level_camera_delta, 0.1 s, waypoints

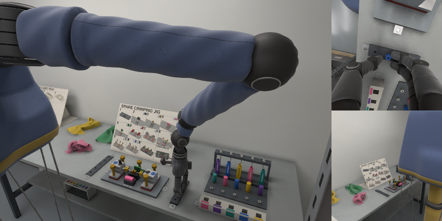R 47 701 764, 0 100 0, 26 0 97, 19, tips 0 -22 177, 15 20 178, -15 20 178. Base. Camera 1543, -1 38 92, 100 3 0

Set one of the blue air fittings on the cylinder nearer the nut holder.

R500500500501500499499t500503500i500497500m500498500 B500500500
